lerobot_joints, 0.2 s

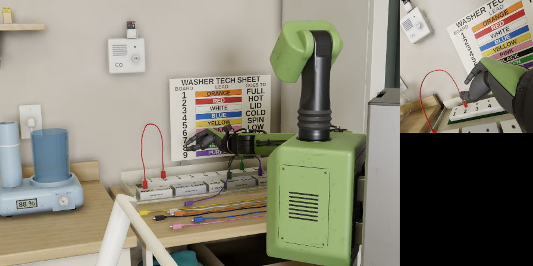R joints -4 83 91 -18 145, 598 -558 162, 88 28 -38, 41 -85 33, 12, tips 15 28 124, 15 66 126, 7 43 74, -10 40 66. Torso joints 559. Base. Camera -189 1037 542, 42 -89 -19, -91 -42 -1
{"j1.pos": -4.0, "j2.pos": 83.4, "j3.pos": 91.3, "j4.pos": -18.0, "j5.pos": 145.1, "grip.pos": 12, "thumb_x.pos": 14.9, "thumb_y.pos": 28.1, "thumb_z.pos": 124.3, "index_x.pos": 15.1, "index_y.pos": 65.9, "index_z.pos": 125.8, "middle_x.pos": 6.6, "middle_y.pos": 43.4, "middle_z.pos": 74.1, "ring_x.pos": -10.0, "ring_y.pos": 40.4, "ring_z.pos": 66.0, "t1.pos": 559.0, "forward.pos": 0.0, "left.pos": 0.0, "turn_left.pos": 0.0}

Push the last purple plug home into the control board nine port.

{"j1.pos": -4.6, "j2.pos": 84.0, "j3.pos": 90.7, "j4.pos": -15.5, "j5.pos": 145.2, "grip.pos": 12, "thumb_x.pos": 15.0, "thumb_y.pos": 27.8, "thumb_z.pos": 124.4, "index_x.pos": 14.9, "index_y.pos": 65.6, "index_z.pos": 125.7, "middle_x.pos": 6.5, "middle_y.pos": 43.5, "middle_z.pos": 73.8, "ring_x.pos": -10.1, "ring_y.pos": 40.4, "ring_z.pos": 66.1, "t1.pos": 559.0, "forward.pos": 0.0, "left.pos": 0.0, "turn_left.pos": 0.0}
